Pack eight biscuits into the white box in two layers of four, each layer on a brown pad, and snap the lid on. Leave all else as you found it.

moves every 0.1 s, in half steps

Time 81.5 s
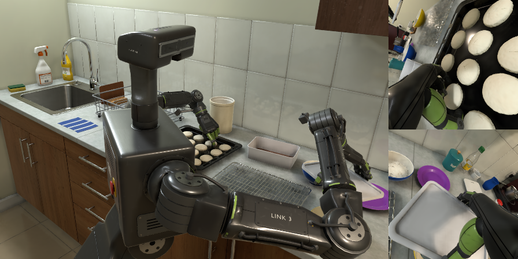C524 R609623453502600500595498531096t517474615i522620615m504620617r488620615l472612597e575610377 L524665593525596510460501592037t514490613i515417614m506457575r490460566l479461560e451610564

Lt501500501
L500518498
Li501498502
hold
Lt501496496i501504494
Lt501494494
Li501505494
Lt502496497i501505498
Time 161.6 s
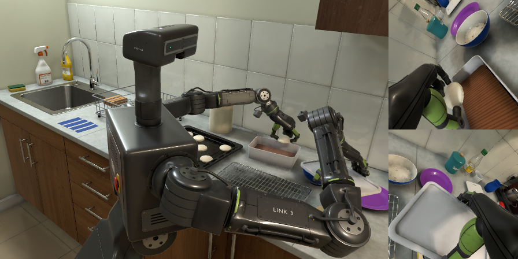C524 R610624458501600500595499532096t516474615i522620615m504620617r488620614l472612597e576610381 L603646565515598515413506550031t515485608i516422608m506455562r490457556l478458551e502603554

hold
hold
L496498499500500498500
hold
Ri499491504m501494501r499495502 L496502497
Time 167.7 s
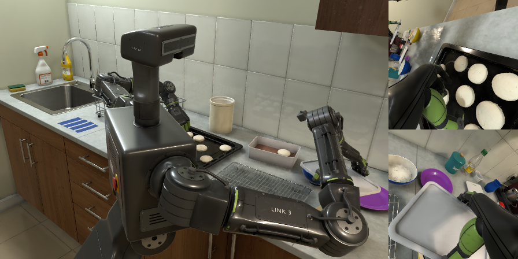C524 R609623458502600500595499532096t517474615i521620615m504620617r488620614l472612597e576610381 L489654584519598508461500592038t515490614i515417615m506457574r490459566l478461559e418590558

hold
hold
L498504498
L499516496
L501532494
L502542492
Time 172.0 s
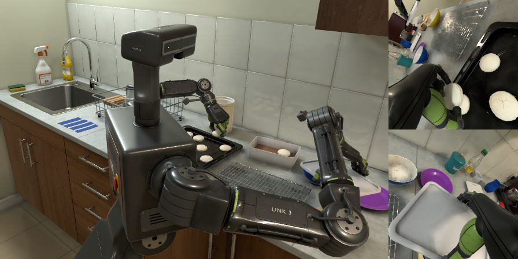C524 R609623458502600500595499532096t516474615i521620615m504620617r488620614l472612597e576610381 L535647579518598510449500586031t515485609i516422608m506455563r489457556l478458551e445600568

L611494486502490498500e595518505
L609500486500490500500e598518498
L609496486500490498500e600512492
L610496484502490498500e601508484
L609498486502490498500e607502477
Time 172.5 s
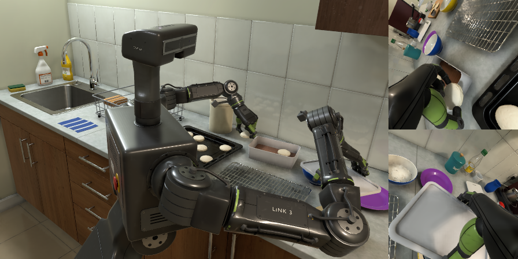C524 R609624458502600500595499532096t516474615i521620615m504620617r488620614l472612597e576610381 L565647575517598511441501581031t515485609i516422608m506455563r489457556l478458551e472604567

L609496486502490498500
L609496486502490498500
L600496488502492498500
L561496492502494498500t501494498
Ri501491504r499495502 L519496496
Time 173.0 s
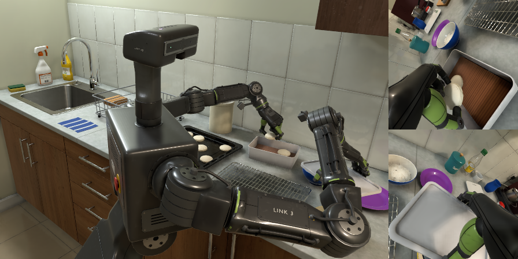C524 R610624458501600500595499532096t516474615i521620615m504620617r488620614l472612597e576610381 L589646573516598513435500576031t515485608i516422608m506455563r489457556l478458551e500602556

L496498499
hold
hold
L498498498
hold
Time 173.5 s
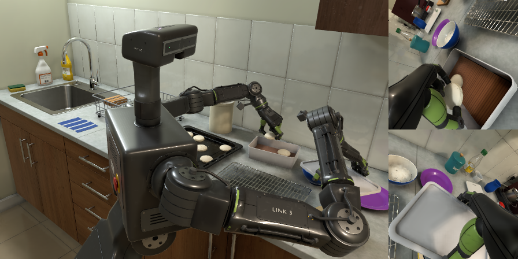C524 R609623458502600500595499532096t516474615i522620615m504620617r488620614l472612597e576610381 L589647573516598513435501576031t515484608i516422608m506455563r489457556l478458551e499602556

L497510495
L495532495
L495548497
L496548497t499495499i501506499
L498538498
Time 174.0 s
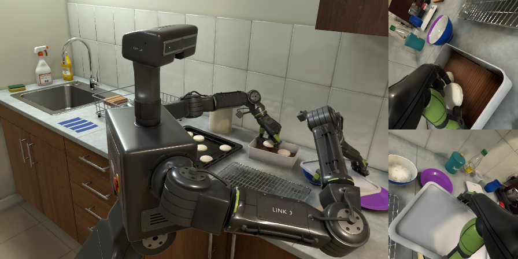C524 R609623458502600500595499532096t516474615i522620615m504620617r488620614l472612597e576610381 L588656573516598513435501576031t515485608i516422608m506455563r489457556l478458551e499607556

L498524498
L497512495
L497506495
L496502497
hold
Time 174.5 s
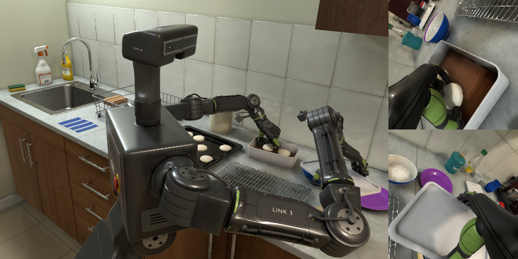C524 R609623458502600500595499532096t516474615i522620615m504620617r488620614l472612597e576610381 L588660573517598513435501576031t514485608i516422608m506455563r489457556l478458551e500609555

Ri500491504r501495502
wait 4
L497496495
hold
hold
hold
L496496497t500497500i500503500
L496494497t500499500i500501500
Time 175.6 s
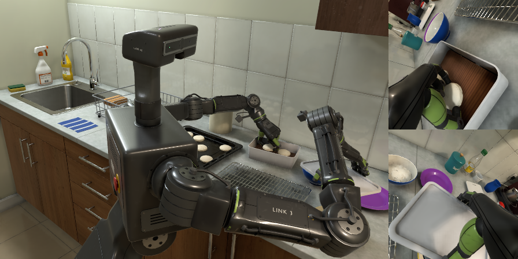C524 R609624458502600500595499532096t516474615i522620615m504620617r488620614l472612597e576610381 L588660572517598513435501576031t514485608i516422608m506455563r489457556l478458551e499609555

L496490497t499502503i499498504
L497482495t499503505i499496506
L495456495i500497505e501476504
L490434500t500502503i500498503m500501503r500501502l500501501e496466509
L467438512498492502500t501502501m500502507r500500504l500500503e465470523
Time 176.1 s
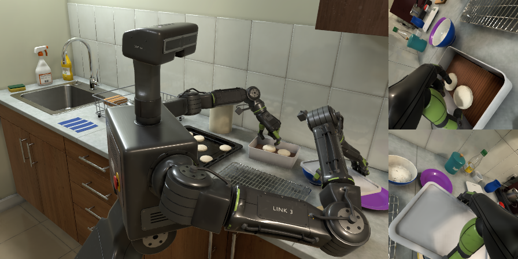C524 R609624458502600500595499532096t516474615i522620615m504620617r488620614l472612597e576609381 L587650573516598513435501576037t513488613i516417615m506455565r490458557l478459552e497605557

L436462522495484503500m500502507r500501504l500501504e431488537
L414476533496478501500t501501500m500500506l501503504
L402488539496474501500m500500504r501503504l501502505
L400496541496472501500m500500503r501502504
L402496539496472501500m500500502r500501504l501500502
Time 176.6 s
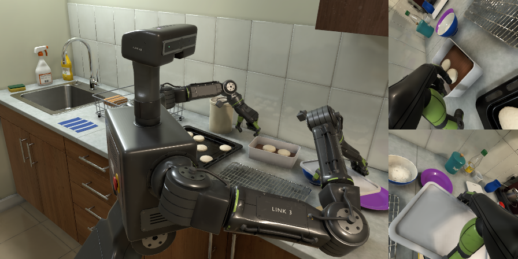C524 R609623458502600500595499532096t516474615i522620615m504620617r488620614l472612597e576610381 L562646583512598513419502559037t515490614i515417615m506457573r490460564l478461558e471603567

L402496539495474503500l501500501
L400496539495474503500
L400500541497472504500r500500501l500500501
L400504541497472504500
L402510541496474501500
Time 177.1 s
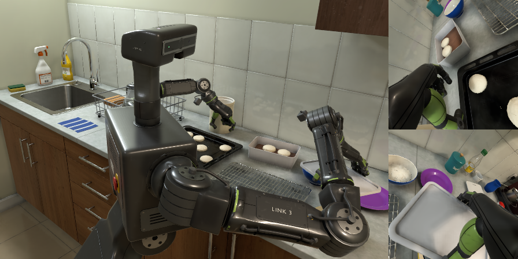C524 R609623458501600500595499532096t516474615i522620615m504620617r488620614l472612597e576610381 L535647595506599512407502536037t515490614i515417615m506457574r490460566l479461560e445600568

L404516539496474501500
L404522539497474504500
L409522536497474504500
L429518528498480502500
L453510519500486502500
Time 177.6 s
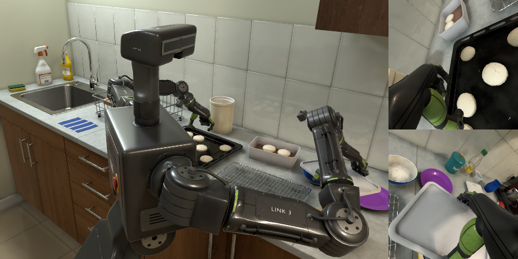C524 R609623458502600500595499532096t516474615i522620615m504620617r488620614l472612597e576610381 L513653604502599510401501515037t515490614i515417615m506457574r490460566l479461560e428595563

L476504507
L492500500500498500500
hold
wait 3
L500496498
hold
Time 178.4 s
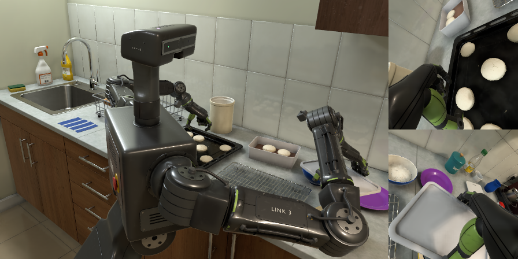C524 R609623458502600500595499532096t516474615i522620615m504620617r488620614l472612597e576610381 L511654605502599510401501513037t515490614i515417615m506457574r490460566l479461560e427594563

hold
hold
L500504498
L500516498
L500532500
L500542500502500500500
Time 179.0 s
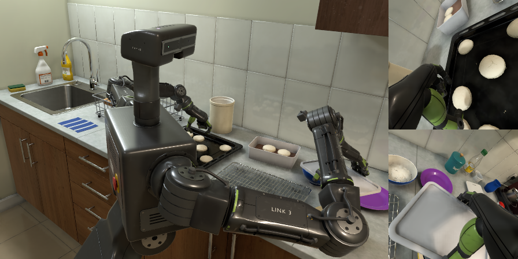C524 R609623458502600500595499532096t516474615i522620615m504620617r488620614l472612597e576610381 L512659606502599510401501513037t515490614i515417615m506457574r490460566l479461560e428595563

L500540500
L500532500
L498524498
Rt498503501i499491504r499495502 L499518496
L497516495
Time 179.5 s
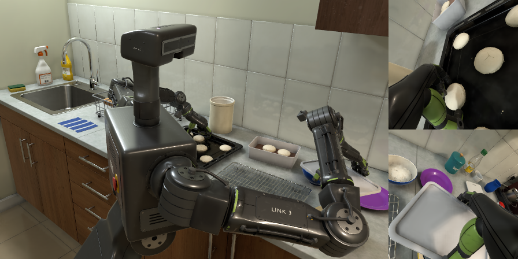C524 R609623458502600500595498532096t516474615i521620615m504620617r488620614l472612597e576610381 L512666606503599511401502513037t514489613i515418614m506457574r490460566l479461560e429596564

L496518497i500499501
L496518497499502504500i500499501
Lt502501501i500499501
hold
Lt502501502i500498502
Lt502497497i501504494
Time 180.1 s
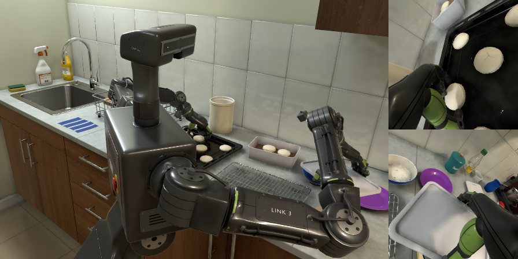C524 R609623458502600500595499532096t517474615i521620615m504620617r487620614l472612597e576610381 L512666606503599511401501513037t514489613i515417614m506457574r490460566l479461560e430596564

Lt502495494i501505494
Lt502494494
Lt501500501i500501501
Rt496503501i501490504r501495502 Lt499498503i500503502m500500499r500499499l500500499
Lt499496503i500505502m500500497r500500497l501500497
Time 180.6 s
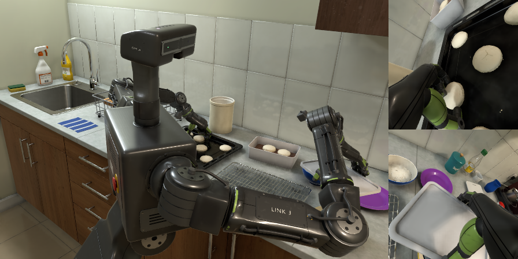C524 R609623458502600500595499532096t516474615i521620615m504620617r488620614l472612597e576610381 L512667606502599511401501513032t515486609i516421609m506456573r490460565l478461559e430596564

hold
Lt500494499i501506498m500500497r500500497l501499497
L498508498m500500497r500500497l501500497
L498506498
L498502498m500500497r500500497l500500498
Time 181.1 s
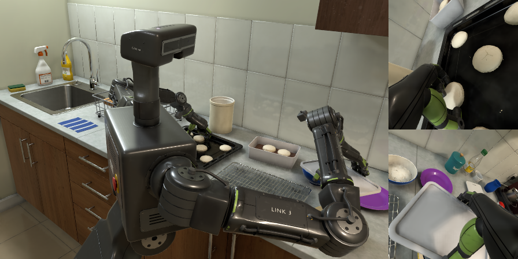C524 R609624458502600500595499532096t516474615i522620615m504620617r488620614l472612597e576610381 L512667606502599510401500513032t515486609i516422608m506456569r490460561l479461555e430596564

L497498495
L497496495m500500497r500499497l500500498
L498494498
L498490498m500500497l500499498
L499484496
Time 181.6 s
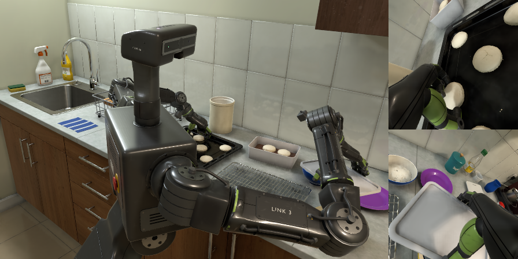C524 R609623458502600500595499532096t516474615i522620615m504620617r488620614l472612597e576610381 L512666606501599510401500513032t515486609i516422608m506456564r490459557l479460552e430596564

L501474494m500499498r499499499
L510446492
L522426484500502498500m500499499r500499499l500499499
L548436465498508498500
L576458448498512500500
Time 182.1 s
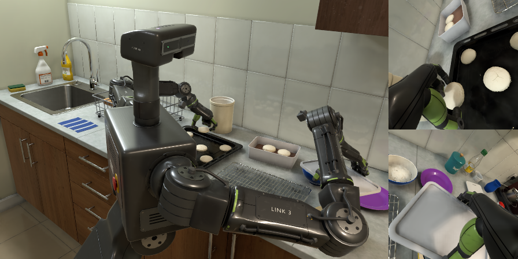C524 R609623458502600500595499532096t516474615i522620615m504620617r488620614l472612597e576610381 L519653601503599510401501517032t515486609i516422608m506455563r490458556l478459551e430595564

L592472439498512498500r499498499
L593476437498512498500
L591478437500514498500e562514515
L591482437500514498500e569510512
L591488435499512496500e574512509
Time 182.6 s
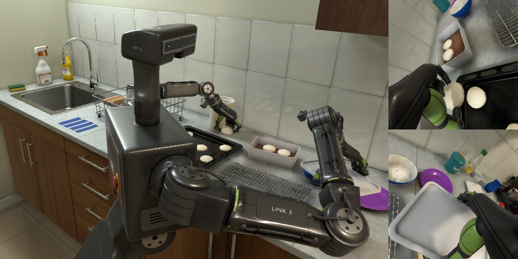C524 R609624458502600500595499532096t516474615i522620615m504620617r488620614l472612597e576609381 L545647585505599509404502529032t515486609i516422608m506455563r489457556l478458551e446600568

L593494435498512498500e579516504
L593496437500512498500e586512501
L593498437500514498500
L593498437501514496500
L591496435499512496500
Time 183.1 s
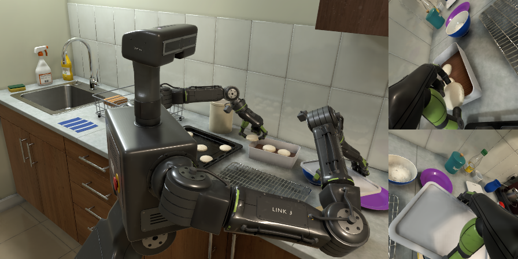C524 R609624458502600500595499532096t516474615i522620615m504620617r488620614l472612597e576610381 L571647568508599508409504540032t515486609i516422608m506455563r489457556l478458551e468603568

L591498437499512496500
L593496437501512496500
L593496437500512498500e597500463
L586496440500512498500
L551496461
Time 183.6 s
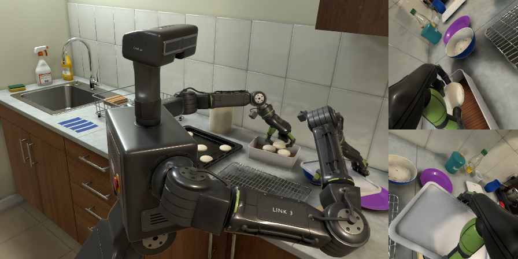C524 R610624458501600500595499532096t516474615i522620615m504620617r488620614l472612597e576610381 L595647552510599505414506550032t515486609i516422608m506455563r489457556l478458551e494605559

L515498485500502498500
L496496501
hold
hold
hold
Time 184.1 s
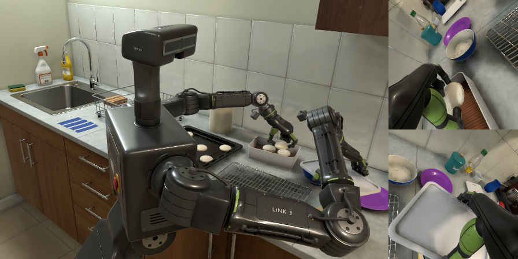C524 R609623458502600500595498532096t516474615i522620615m504620617r488620614l472612597e576610381 L595647552511599506414507550032t515486609i516422608m506455563r489457556l478458551e495605558

hold
L498500498
hold
hold
hold
hold
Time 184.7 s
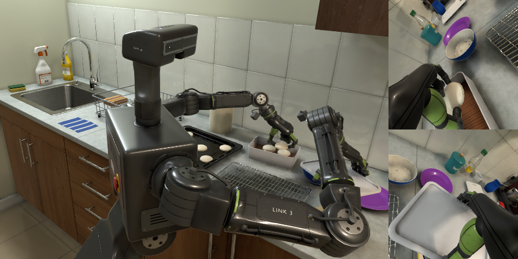C524 R609623458502600500595499532096t516474615i522620615m504620617r488620614l472612597e576610381 L596647552511599506414507550032t515486609i516422608m506455563r489457556l478458551e495605558

L500528500
L500556500
L500556500
L498536498
L498520498500498498500
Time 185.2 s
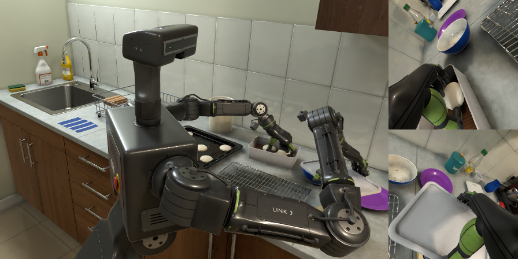C524 R610624458501600500595499532096t516474615i522620615m504620617r488620614l472612597e576610381 L596659552511599505414507550032t515486609i516422608m506455563r489457556l478458551e496610557

L496512497
hold
Rt498503501i499491504
hold
hold
hold
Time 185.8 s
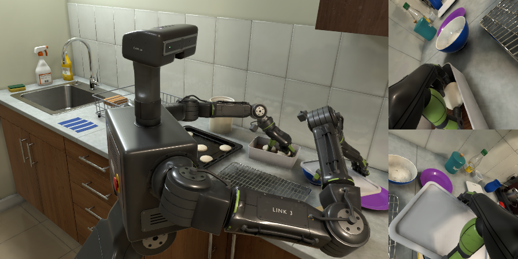C524 R609624458502600500595499532096t517474615i521620615m504620617r488620614l472612597e576610381 L596660552511599506413507550032t515486609i516422608m506455563r489457556l478458551e495611557

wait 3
L496494497t500497500i500503500
L497492495t499500500i500501500
L498490498t500502503i500498503
L498484498t499503505i499497506
L496458497
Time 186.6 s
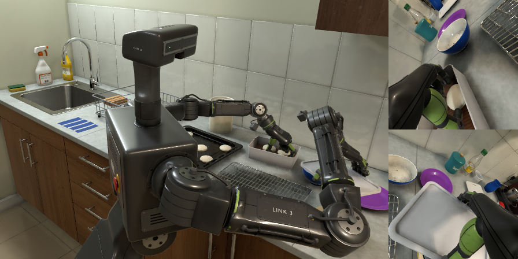C524 R609624458501600500595499532096t517474615i521620615m504620617r488620614l472612597e576610381 L596658552511599506413507550037t514489613i515418613m506455563r489457556l478458551e495611557

Rt496503501i500491504m501494502 L493436496500502500500t500501502i500498503m500501502r500501502l500501501e501468506
L474440499500512500500m500501506r500502504l500501504
L453458501502522500500t501500500r501504505l501502506
L434476503502530500500m500500506r500501506
L424488503502534502500m500500506r500500504l501500502
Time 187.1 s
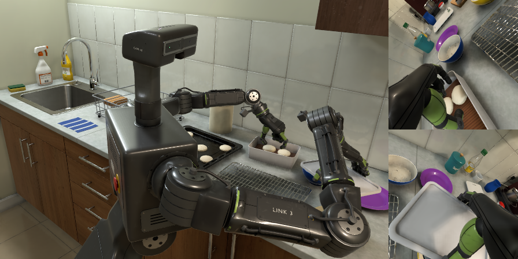C524 R609623458501600500595499532096t516474615i521620615m504620617r488620614l472612597e576610381 L585646553512599505424506564037t515489614i515417615m506456570r490460562l478461557e489605562

L420496504502536502500r500499503l500500502
L420496502500538502500m500500503r500500502
L420498502500538502500r500500502l500500502
L420496502502536502500e459496512
L420498502502536502500r500500501l501500501e461494510
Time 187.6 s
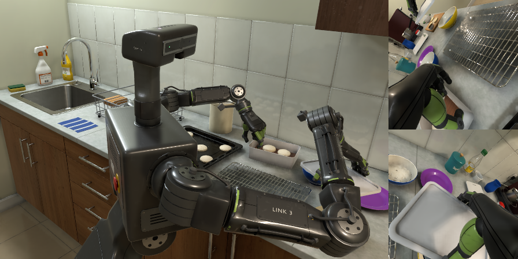C524 R609623458501600500595499532096t516474615i521620615m504620617r488620614l472612597e576610381 L563646554513599503450504586037t515489614i515417615m506456574r490459565l478460559e475606566

L422498502502536502500e462494508
L422500502502536502500
L420502502502538502500
L422506500502538502500
L422510500502536502500
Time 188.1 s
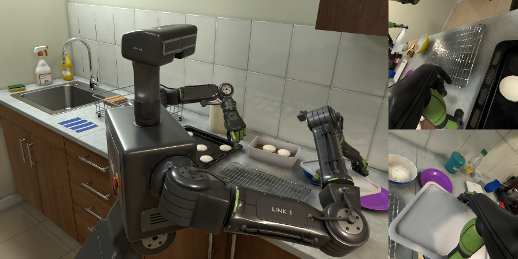C524 R609623458502600500595499532096t516474615i521620615m504620617r488620614l472612597e576610381 L542647555512599500483502598037t515489614i515417615m506456574r490459566l479461559e463605568

L422514502502536502500
L424516503502536502500
L426518501502536500500
L431518500502534500500
L445514501502526502500
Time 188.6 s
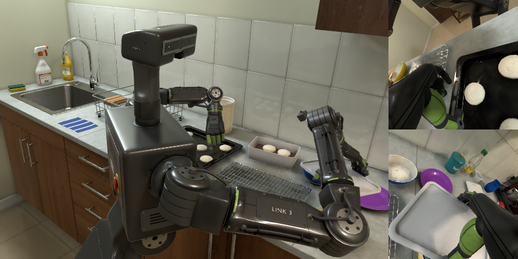C524 R609623458502600500595499532096t516474615i521620615m504620617r488620614l472612597e576610381 L522652556511599498515500599037t515489614i515417615m506456574r490459566l479461559e452604568

L463508501500518502500
L482504498500510502500
hold
hold
L498496498
L498498498
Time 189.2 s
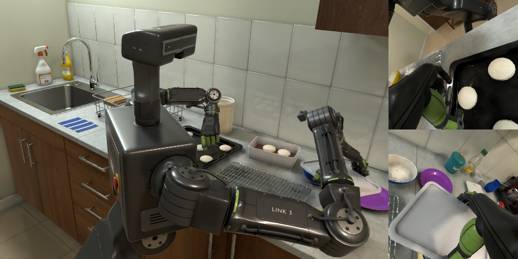C524 R609624458501600500595499532096t516474615i521620615m504620617r488620614l472612597e576610381 L519654556510599497522500598037t515489614i515417615m506456574r490459566l479461559e450604568

L498504498
L496516497
L494532499
L492544498500498500500
L494542499
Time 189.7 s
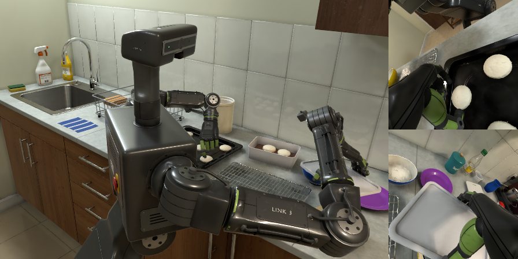C524 R609623458502600500595499532096t516474615i521620615m504620617r488620614l472612597e576610381 L518659556510599497521501598037t515489614i515417615m506456574r490459566l479461559e450605568

L496532499
L498524498e504498501
L497520495e504496501
L496516497e502506498
L498520498e504508499
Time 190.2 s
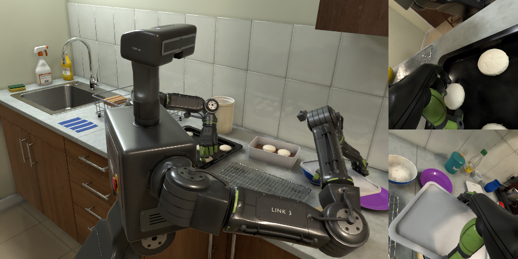C524 R609623458502600500595498532096t516474615i521620615m504620617r488620614l472612597e576609381 L518665556511599497520500598038t514490613i515417614m506456574r490459566l479461559e450606568

Lt501500501i500499501
Rt497502501i501491504m499494502
Li500499502
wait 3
Lt502501502i500499503
Lt502496497i501505495
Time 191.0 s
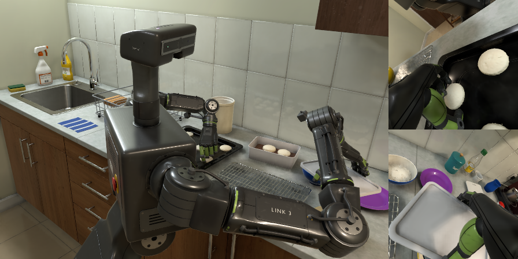C524 R609623458502600500595499532096t516474615i522620615m504620617r488620614l472612597e576610381 L518665556511599497521501598038t515490613i515418614m506456574r490459566l479461559e450606568

Lt502494494i501505494
Lt501494494
Lt501500500i499499500
Lt500500503i500502502
L495506497502500500500t500498503i500505501m500500497r500500497l500500498
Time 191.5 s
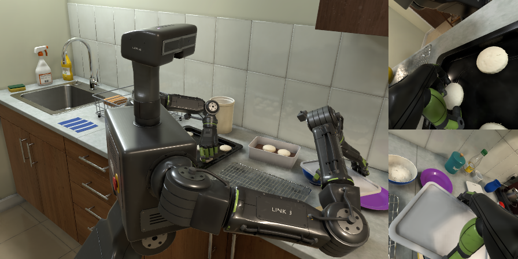C524 R609623458502600500595499532096t516474615i522620615m504620617r488620614l472612597e576610381 L518667556511599497521501598031t515485608i516422609m506456574r490459565l479461559e450606568

Lt500496502
L498508500t501496500i501504499m500500497r500500497l501500497
L498506500m500500497r500500497
L498504500m500500497l500500498
L496502499
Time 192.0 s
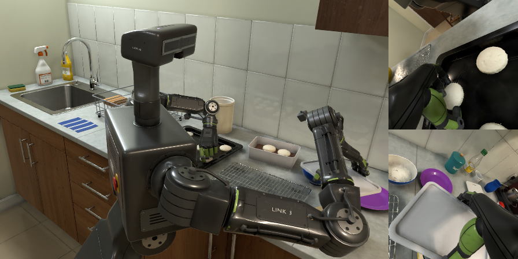C524 R609624458501600500595499532096t516474615i522620615m504620617r488620614l472612597e576610381 L518667556510599498521500598030t515485608i516422608m506456569r490459561l479461555e450606568

L496498499m500500497r500499498l500499498
Rt498503501i499491504m501494502r500495502 L496496497
L498494498
L498492498
L498486498
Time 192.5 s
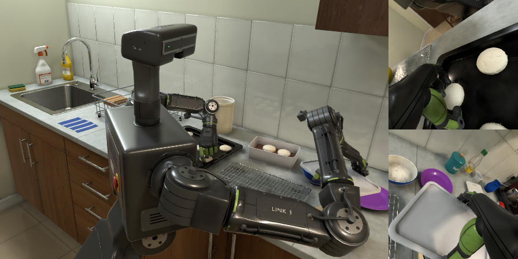C524 R609623458502600500595499532096t516474615i521620615m504620617r488620614l472612597e576610381 L518666556510599498521500598030t515485609i516423608m506456566r490459559l479460554e450606568

L500476498
L503450496500498500500t500496499i500504499m500499499r500499499l500499499
L509428496500492500500t500495499m500499498r500499498l500499498
L525440499500480500500m500499498
L541464500500470500500m500500498r499499498
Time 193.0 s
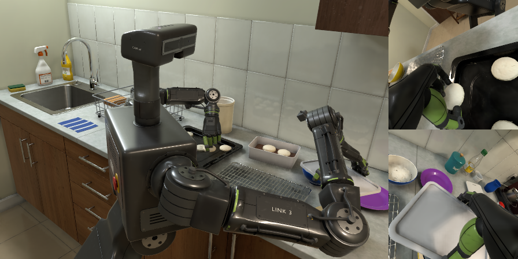C524 R609623458502600500595499532096t516474615i521620615m504620617r488620614l472612597e576609381 L522653557510599499510500599030t516484609i516422608m506455564r490458557l478459552e450603568

L549476502500464500500l500500499
L551480500500462500500m500500499
L549482500500460500500
L549482500500462498500
L549484500500462498500
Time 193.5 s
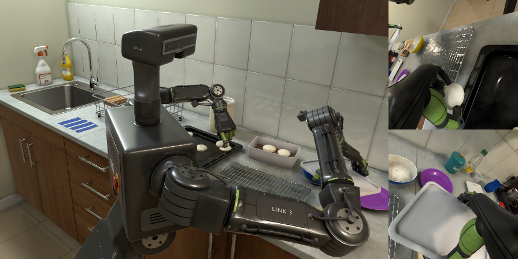C524 R609623458502600500595499532096t516474615i521620615m504620617r488620614l472612597e576610381 L536649558510599502475500597030t516484609i516422608m506455563r490457556l478459551e454604568

L549486500500462500500
L551490502500462500500
L551492502500462498500e522498501
L551494500502462498500e520496500
L551496498502462498500e525500499
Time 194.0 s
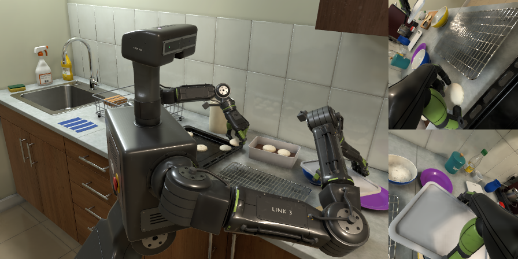C524 R609624458502600500595499532096t516474615i521620615m504620617r488620614l472612597e576610381 L550647559508599506442500581030t516484609i516422608m506455563r490457556l478459551e460604568

L551496498500462498500e523500499
Ri501491505 L551496500500462498500
L551498502500462500500
L553496501500462500500
L551496500502462500500
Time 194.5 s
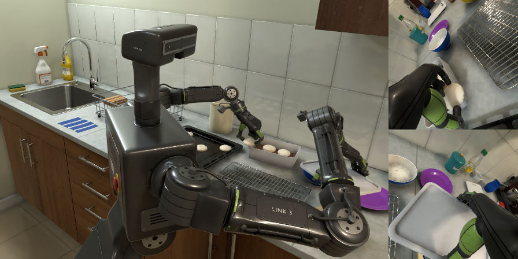C524 R609623458502600500595499532096t516474615i522620616m504620617r488620614l472612597e576610381 L564647560506600508417500556030t516484609i516422608m506455563r490457556l478459551e467604568

L551498500502462498500
L551498500500462498500
L551496500500462498500
L553496501502462500500
L549496500502464500500
